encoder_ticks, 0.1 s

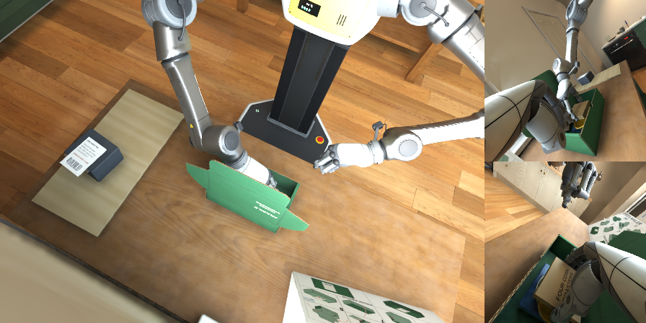R joints 88 30 -122 78 -8 22 88, 605 46 71, -1 3 -100, -1 100 3, 85, tips 10 -4 133, 25 97 135, 7 99 135, -11 97 131. L joints 22 76 -57 129 9 -6 48, 502 188 161, 29 -41 -87, -50 71 -50, 0, tips 22 -47 87, 19 -51 134, 7 -47 81, -11 -43 71. Torso joints 753. Base. Camera 1013 119 989, -44 -14 -88, -45 89 9
3046,2392,664,2941,1958,2296,3054,85,10,-4,133,25,97,135,7,99,135,-11,97,131,2293,2913,1394,3513,2156,1975,2598,0,22,-47,87,19,-51,134,7,-47,81,-11,-43,71,753,0,0,2048

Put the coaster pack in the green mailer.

3013,2378,671,2914,1957,2289,3033,70,8,14,134,25,83,135,7,98,135,-11,93,131,2291,2913,1396,3513,2155,1977,2598,0,22,-48,87,19,-52,134,7,-47,81,-11,-43,71,753,0,0,2048
